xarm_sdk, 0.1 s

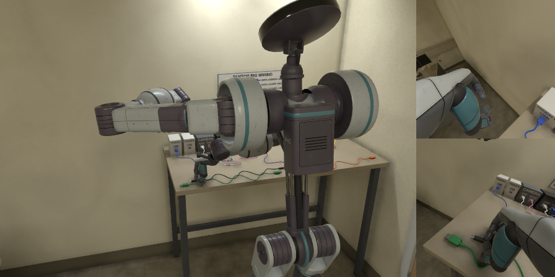R 541 230 0, -4 26 -96, 99 10 -1, 0, tips 24 46 134, 27 67 136, 8 54 93. L 724 383 218, 25 -7 -97, -28 -96 -1, 4, tips 24 -41 133, 27 -76 136, 8 -54 93. Base. Camera -950 515 817, 91 -21 -36, -23 -97 -2
right.set_servo_cartesian([541.1, 229.9, -0.4, -179.4, -15.2, 95.8])
right.set_gripper_position(0)
right.move_thumb(24.1, 45.7, 133.6)
right.move_index(27.3, 67.4, 136.3)
right.move_middle(8.5, 54.3, 93.0)
left.set_servo_cartesian([723.9, 383.5, 218.3, -179.5, -15.0, -16.6])
left.set_gripper_position(31)
left.move_thumb(24.3, -40.5, 133.4)
left.move_index(26.6, -76.1, 135.5)
left.move_middle(8.3, -54.4, 93.0)
base.move(0.0, 0.0, 0.0)

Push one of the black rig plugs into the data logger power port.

right.set_servo_cartesian([541.2, 230.0, -1.6, -179.4, -15.2, 95.8])
right.set_gripper_position(1)
right.move_thumb(25.1, 52.7, 130.6)
right.move_index(29.3, 60.4, 132.2)
right.move_middle(8.5, 53.3, 89.1)
left.set_servo_cartesian([724.0, 383.4, 218.0, -179.5, -15.0, -16.6])
left.set_gripper_position(32)
left.move_thumb(24.6, -39.9, 133.3)
left.move_index(26.5, -76.4, 135.4)
left.move_middle(8.0, -54.7, 92.6)
